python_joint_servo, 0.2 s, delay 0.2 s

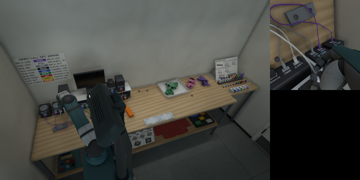R joints 70 59 69 19 -93, 280 -696 178, -41 -64 -65, 85 0 -52, 0, tips 18 37 106, 19 51 108, 7 44 66. Torso joints 744. Base. Camera 6 494 1282, -27 -70 -66, -94 34 3
arm.servo_j([1.217, 1.031, 1.198, 0.335, -1.616])
arm.gripper.move(0.000)
arm.move_thumb(0.018, 0.037, 0.106)
arm.move_index(0.019, 0.051, 0.108)
arm.move_middle(0.007, 0.044, 0.066)
torso.move(0.744)
base.move(0.000, 0.000, 0.000)

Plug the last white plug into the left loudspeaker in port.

arm.servo_j([1.222, 1.061, 1.135, 0.369, -1.621])
arm.move_thumb(0.018, 0.041, 0.105)
arm.move_index(0.020, 0.046, 0.105)
arm.move_middle(0.007, 0.045, 0.065)
base.move(0.000, 0.000, 0.001)
